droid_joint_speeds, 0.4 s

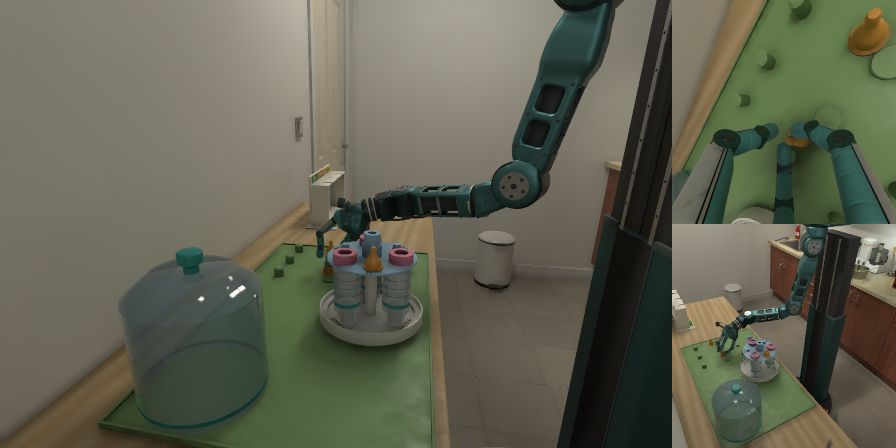R joints 31 5 76 78 -36 95, 544 -148 51, 58 5 -82, -81 -7 -58, 19, tips 0 -17 152, 16 9 152, -15 9 152. Torso joints 836. Base. Camera 383 749 421, 14 -94 -30, -99 -15 -1

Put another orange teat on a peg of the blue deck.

[0.00, 0.01, -0.03, 0.02, 0.01, -0.03, 0.96, 0.000, 0.015, 0.000, -0.004, -0.003, 0.000, 0.008, -0.005, 0.000, 0.000, 0.000, 0.000, 0.000]
